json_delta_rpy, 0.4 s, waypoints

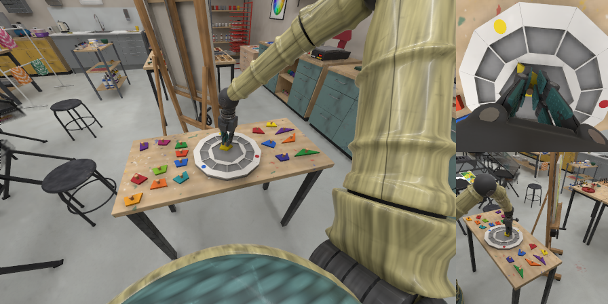R 705 -247 854, 7 1 -100, -74 -67 -6, 13. Base. Head -21 43. Camera 128 -30 1349, 68 -26 -68, -36 -93 0

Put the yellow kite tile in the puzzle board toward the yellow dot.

{"arm": {"position": {"x": -0.2, "y": 0.4, "z": -3.6}, "rotation": {"roll": 0.3, "pitch": 2.9, "yaw": 0.0}, "grip": 0.00}, "base": {"forward": -0.2, "left": 0.0, "turn_left": 0.0}, "head": {"pan": 0.1, "tilt": 0.0}}
